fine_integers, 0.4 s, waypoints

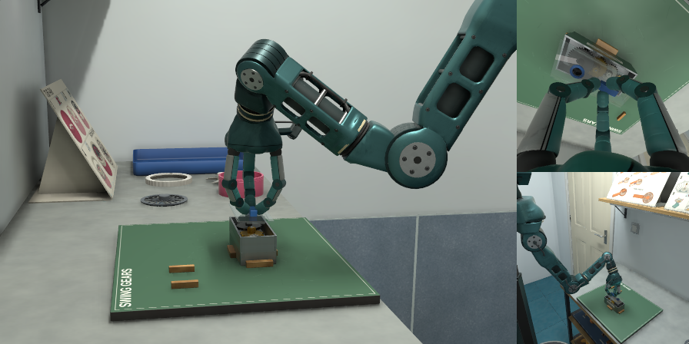R 484 85 105, 2 1 -100, -56 83 0, 11, tips 0 -13 152, 13 7 152, -11 7 152. Base. Camera 8 1067 373, 42 -89 -19, -90 -43 0
48353,8536,10491,-9108,29812,111,1059,0,-1302,15208,1256,725,15191,-1148,663,15161,0,0,0

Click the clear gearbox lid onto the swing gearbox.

48178,8333,10348,-9375,29953,-29,0,0,-560,14873,220,120,14661,-213,100,14662,-13,0,4
